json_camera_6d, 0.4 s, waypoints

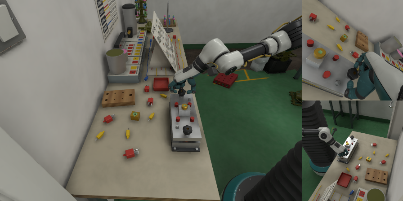R 136 -30 723, 4 75 66, -99 -5 12, 25, tips 17 19 106, 16 74 108, 6 44 74, -10 40 66, -22 40 59. Base. Camera 550, -4 -74 -67
{"arm": {"position": [0.136, -0.030, 0.723], "rotation": [-0.126, 0.659, -0.741, -0.991, -0.055, 0.119], "gripper": 0.025, "thumb": [0.017, 0.019, 0.106], "index": [0.016, 0.074, 0.108], "middle": [0.006, 0.044, 0.074], "ring": [-0.010, 0.040, 0.066], "little": [-0.022, 0.040, 0.059]}, "base": [0.000, 0.000, 0.000]}

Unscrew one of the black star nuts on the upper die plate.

{"arm": {"position": [0.138, -0.029, 0.723], "rotation": [-0.893, 0.322, -0.313, -0.448, -0.582, 0.679], "gripper": 0.021, "thumb": [0.017, 0.023, 0.106], "index": [0.016, 0.069, 0.108], "middle": [0.006, 0.044, 0.074], "ring": [-0.010, 0.040, 0.066], "little": [-0.021, 0.039, 0.060]}, "base": [0.000, 0.000, -0.001]}
